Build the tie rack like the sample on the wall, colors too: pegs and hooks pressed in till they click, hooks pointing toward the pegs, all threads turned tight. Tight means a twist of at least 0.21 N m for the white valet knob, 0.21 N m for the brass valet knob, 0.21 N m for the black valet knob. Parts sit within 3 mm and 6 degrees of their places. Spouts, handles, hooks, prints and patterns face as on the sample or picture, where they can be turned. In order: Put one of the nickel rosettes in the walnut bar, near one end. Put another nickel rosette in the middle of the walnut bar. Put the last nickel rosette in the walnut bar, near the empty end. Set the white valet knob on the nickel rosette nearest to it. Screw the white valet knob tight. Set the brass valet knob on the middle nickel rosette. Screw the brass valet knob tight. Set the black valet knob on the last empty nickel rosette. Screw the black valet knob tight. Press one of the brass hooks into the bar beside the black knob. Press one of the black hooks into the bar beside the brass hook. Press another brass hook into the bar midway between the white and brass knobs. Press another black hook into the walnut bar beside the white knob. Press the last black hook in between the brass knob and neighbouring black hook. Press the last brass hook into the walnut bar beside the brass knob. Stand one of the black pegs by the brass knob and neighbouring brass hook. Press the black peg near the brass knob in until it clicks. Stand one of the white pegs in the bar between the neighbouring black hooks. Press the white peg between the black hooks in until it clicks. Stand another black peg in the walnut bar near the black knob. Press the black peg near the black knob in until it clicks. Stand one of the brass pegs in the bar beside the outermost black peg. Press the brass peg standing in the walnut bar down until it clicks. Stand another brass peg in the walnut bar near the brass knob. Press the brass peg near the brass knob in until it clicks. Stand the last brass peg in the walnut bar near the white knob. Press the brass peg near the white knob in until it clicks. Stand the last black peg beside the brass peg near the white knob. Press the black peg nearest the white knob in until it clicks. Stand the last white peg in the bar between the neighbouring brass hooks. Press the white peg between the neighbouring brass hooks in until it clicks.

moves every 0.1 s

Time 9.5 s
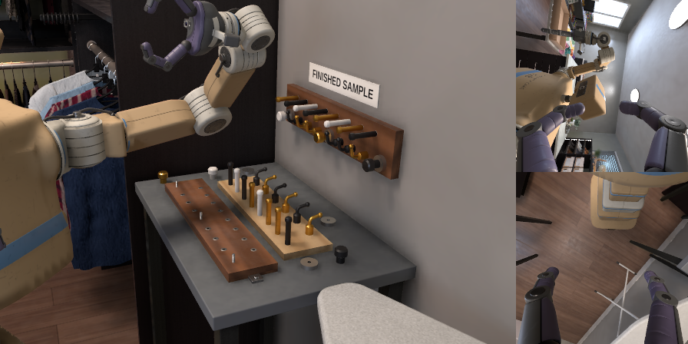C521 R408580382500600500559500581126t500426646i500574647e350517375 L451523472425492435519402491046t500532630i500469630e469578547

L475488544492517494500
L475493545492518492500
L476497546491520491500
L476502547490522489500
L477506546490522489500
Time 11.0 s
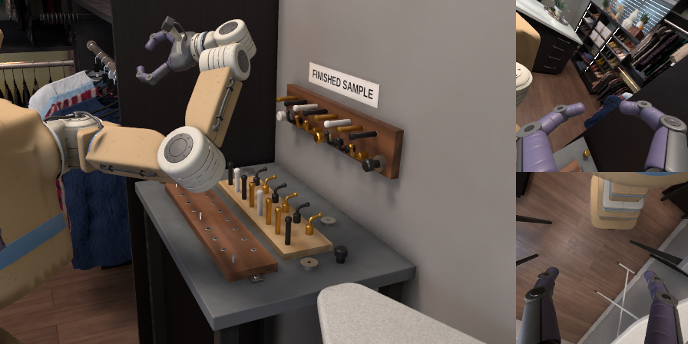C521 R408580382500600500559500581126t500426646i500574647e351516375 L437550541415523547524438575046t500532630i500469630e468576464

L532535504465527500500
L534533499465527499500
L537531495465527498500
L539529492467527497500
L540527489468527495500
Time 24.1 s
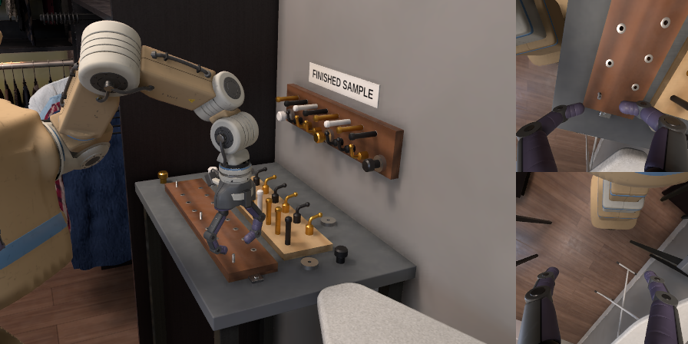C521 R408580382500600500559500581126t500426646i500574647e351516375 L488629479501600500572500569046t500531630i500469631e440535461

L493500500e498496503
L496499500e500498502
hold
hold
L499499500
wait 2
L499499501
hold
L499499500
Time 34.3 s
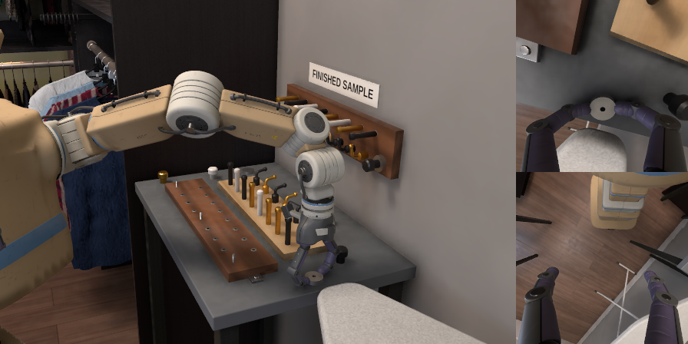C521 R408580382500600500559500581126t500426646i500574647e350516375 L526642472500600500572500570029t500524629i500479630e470556478

hold
L498498500500493500500
L498498500500486500500e502504501
L498498500500483500500
L498499499500483500500
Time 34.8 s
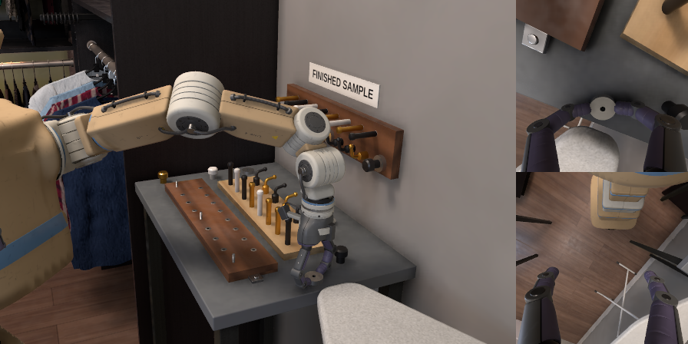C521 R408580382500600500559500581126t500426646i500574647e350516375 L526642472500600500559500581029t500524629i500479630e471556478

L498498500500483500500e502504501
L498498500500482500500
L498499500500483500500
L498498500500484500500
L498498500500490500500
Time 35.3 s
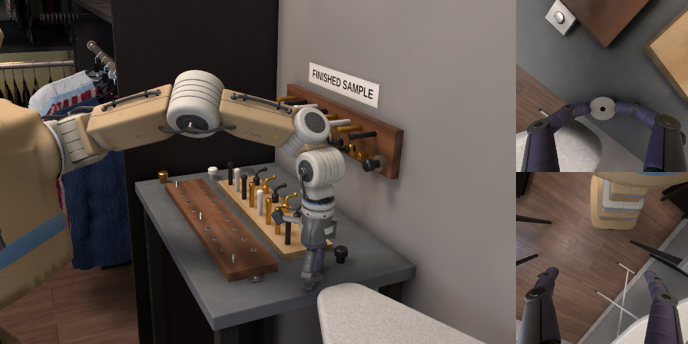C521 R408580382500600500559500581126t500426646i500574647e350516375 L526642472500600500530500595029t500524629i500479630e471556478

hold
hold
hold
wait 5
L498498500500507499500
L498498500499514498500
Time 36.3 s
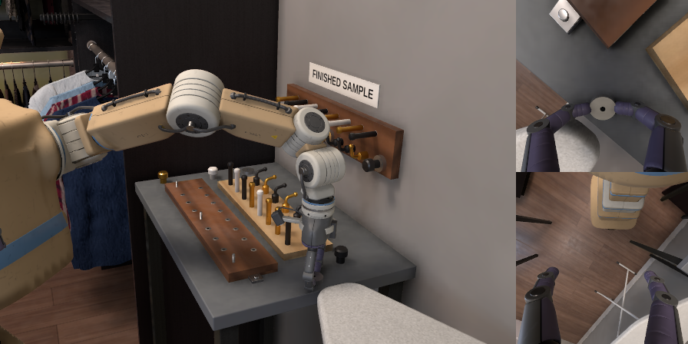C521 R408580382500600500559500581126t500426646i500574647e350516375 L526642472500600500532500595029t500524629i500479630e470556478

L498498500499517498500
L498499500499518499500
L498499500499517499500i500509496
L498498500499517499500
L498498500499517499500
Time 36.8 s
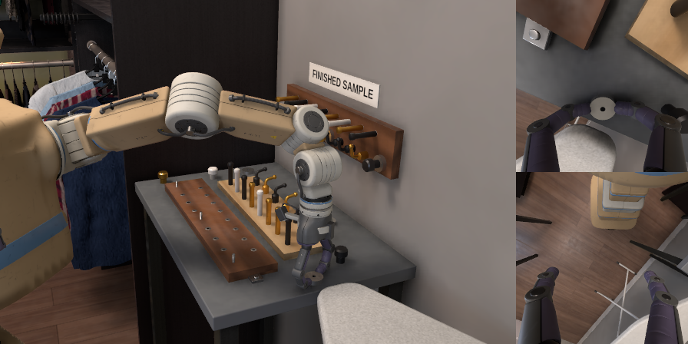C521 R408580382500600500559500581126t500426646i500574647e350516375 L526642472502600497560501580029t500524629i500479630e470557476

L498498500499517498500
L498498500499517498500
L498498500498517499500
L498499500498517499500
L498499501499517499500
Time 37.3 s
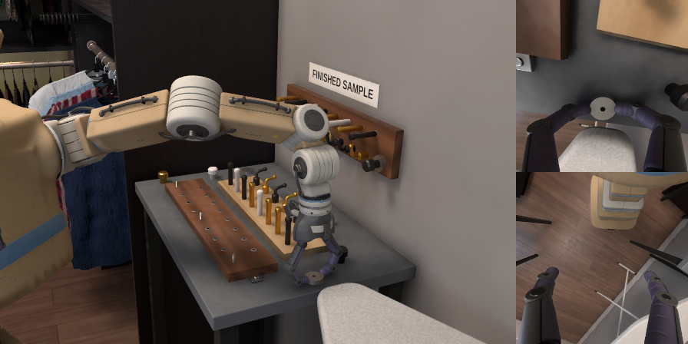C521 R408580382500600500559500581126t500426646i500574647e350516375 L526642471503600494583501556029t500524629i500479630e470558476

L498498500499517499500
L498498500499517499500
L498499500499517498500
L499499500499516498500
L498498500499510500500
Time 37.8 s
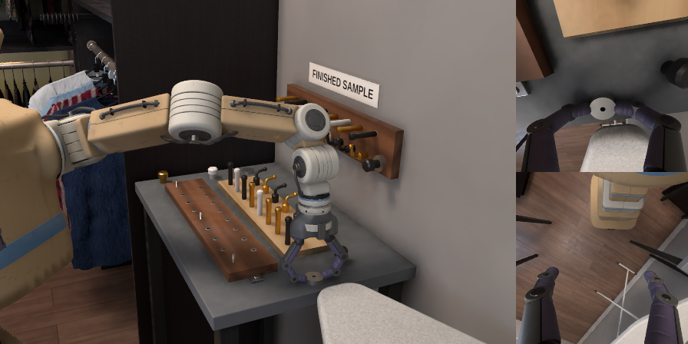C521 R408580382500600500559500581126t500426646i500574647e350516375 L526642471503600491596500527029t500524629i500479630e471559476

hold
hold
hold
hold
hold
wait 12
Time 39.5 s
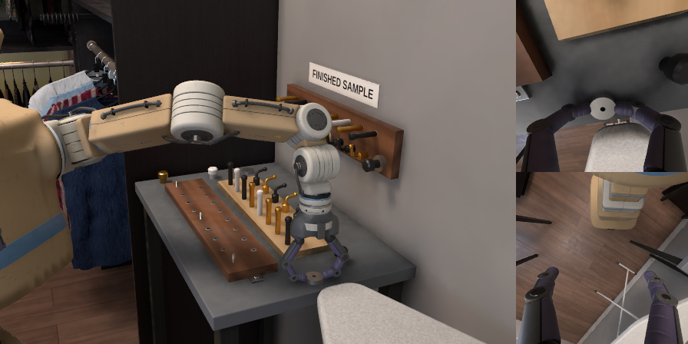C521 R408580382500600500559500581126t500426646i500574647e350516375 L526642471502600490597500524029t500524629i500479630e471560477

L498499500500507499500
L498499500500514499500
L498498500500517500500e504501509
L498498500500517500500
L498498500500517500500
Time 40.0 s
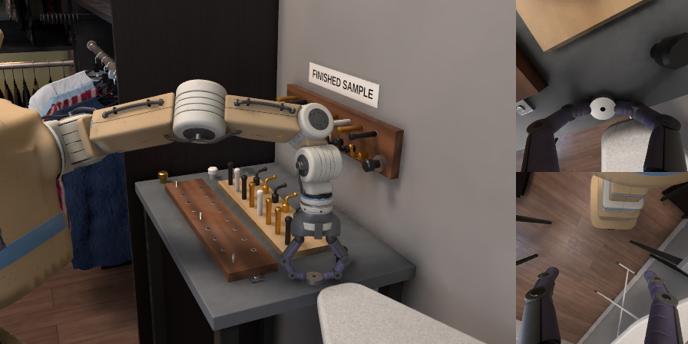C521 R408580382500600500559500581126t500426646i500574647e350516375 L526642471500599490600500501028t500524629i500479630e472560479

L498499500500517500500e504503508
L498499500500518500500
L498498500500516500500
L498498500500510500500
hold
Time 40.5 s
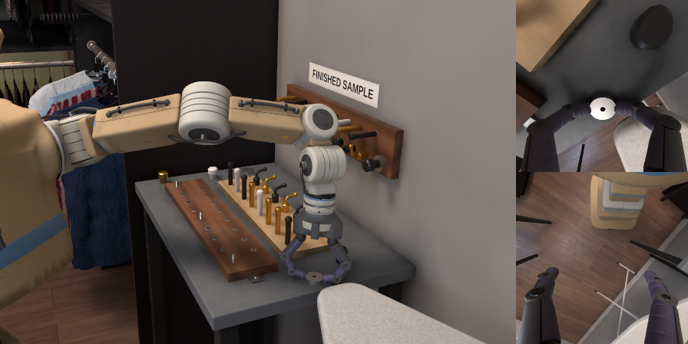C521 R408580382500600500559500581126t500426646i500574647e350516375 L526642471497600491596500473028t500524629i500479630e474561482

hold
hold
hold
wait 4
L497499500500493500500
L497499500500486500500
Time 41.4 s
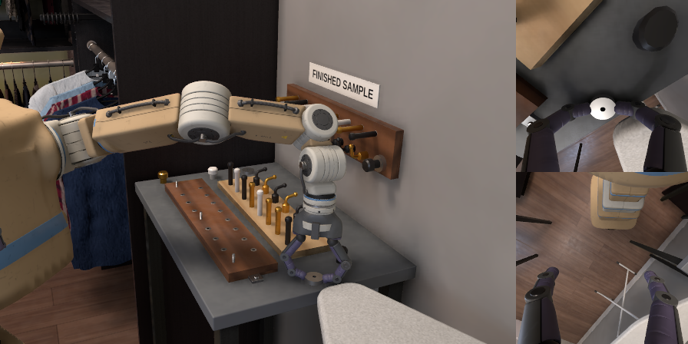C521 R408580382500600500559500581126t500426646i500574647e350516375 L526642471498599490598500480028t500524629i500479630e474561482

L498498501500483499500
L498498501500483500500
L498498500500482500500
L498499500500482500500
L498499500500483500500
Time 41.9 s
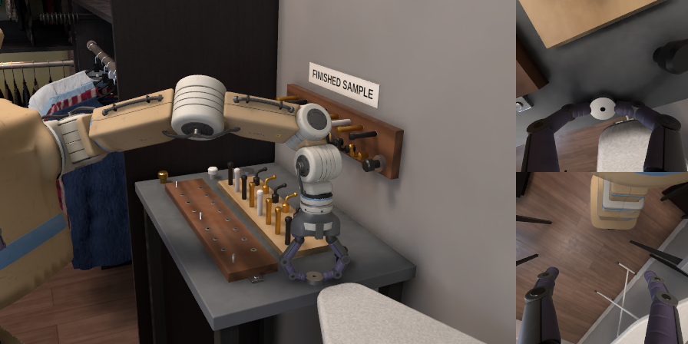C521 R408580382500600500559500581126t500426646i500574647e350516375 L526642471501599490599500513028t500524629i500479630e472558479

L498498500501483500500
L498498500501483500500
L498498500500483499500
L498498499500483499500
L498498499500483500500
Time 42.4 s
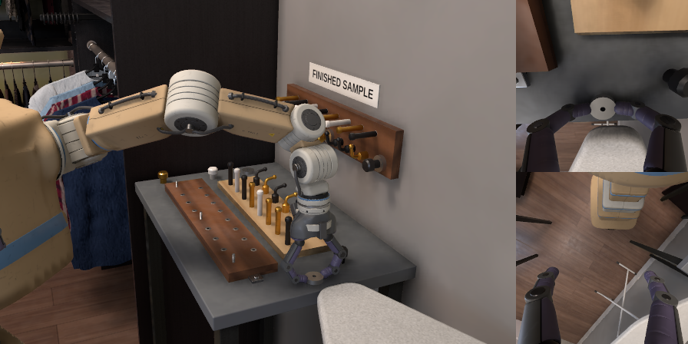C521 R408580382500600500559500581126t500426646i500574647e350516375 L526642471505600491590500544028t500524629i500479630e469555476

L498499500500483500500
L498499500500484500500
L498498500500483500500t500495499
L498498500500484500500
L498498500500490500500
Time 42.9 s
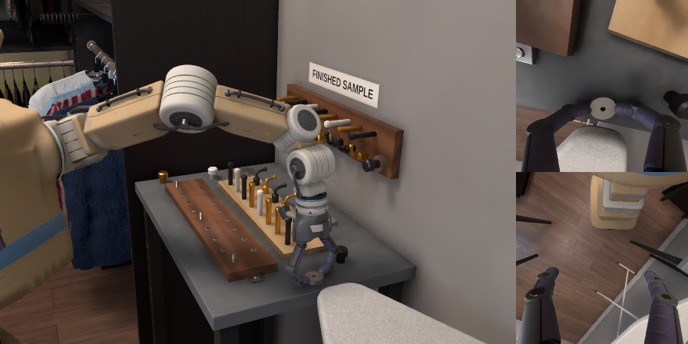C521 R408580382500600500559500581126t500426646i500574647e350516375 L526642471507600493572500569029t500524630i500479630e468553475

hold
hold
hold
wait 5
L499499500503506501500
L499499500507512502500
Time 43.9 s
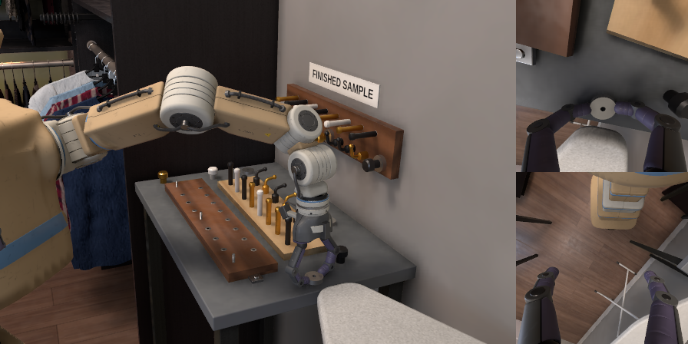C521 R408580382500600500559500581126t500426646i500574647e350516375 L526642472505600496576499565029t500524630i500479630e468554475

L499498499508514502500
L499498499508514503500
L498498500508514503500
L498498500508514503500
L498499500508514503500
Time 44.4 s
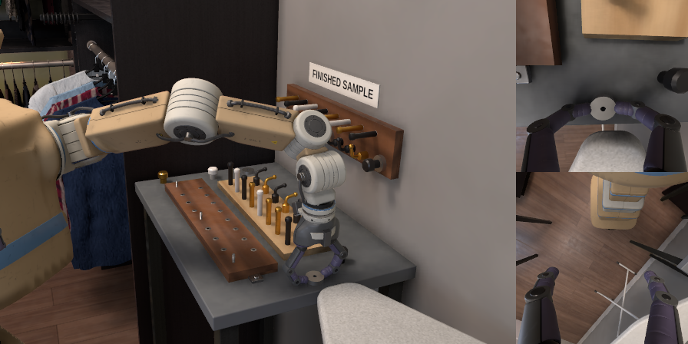C521 R408580382500600500559500581126t500426646i500574647e350516375 L527642472501599511591495542029t500524630i500479630e470559474

L498499500508514502500
L498499500508514502500
L498499500508514503500
L498499500508514503500
L497499501508514503500
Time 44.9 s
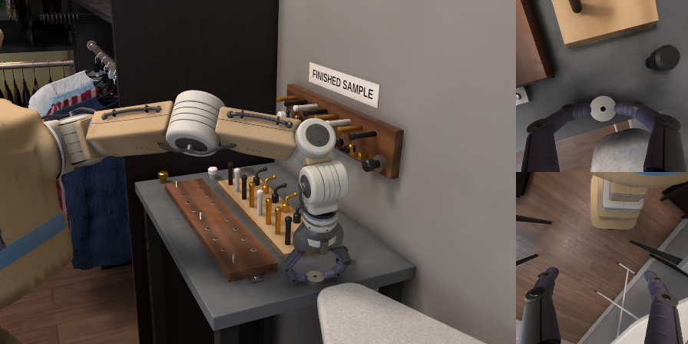C521 R408580382500600500559500581126t500426646i500574647e350516375 L527642472500597525599495516029t500524630i500479630e471564473

L497499501508514503500
L497499501508513503500e504513500
L497499500508514503500
L498500500507513502500
L497500500504508501500
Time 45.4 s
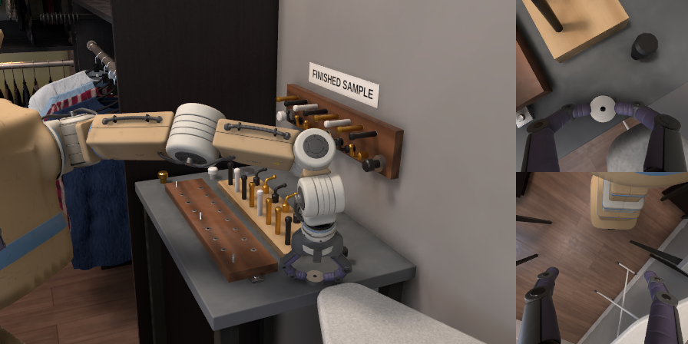C521 R408580382500600500559500581126t500426646i500574647e350516375 L527641472504592538600500491028t500524630i500479630e471568471

hold
hold
L497499501
hold
hold
hold
